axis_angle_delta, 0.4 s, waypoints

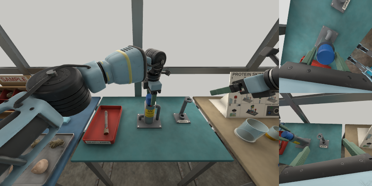R 538 -341 289, 66 24 -72, 35 -94 0, 110. L 595 -46 187, 2 0 -100, -97 -25 -2, 60. Base. Head 2 36. Camera 210 2 503, 81 2 -59, 3 -100 0

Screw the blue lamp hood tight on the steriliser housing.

right position: 0.0 0.0 0.0
left position: 0.1 0.0 0.1; rotation: -0.02 0.01 1.00 49.9
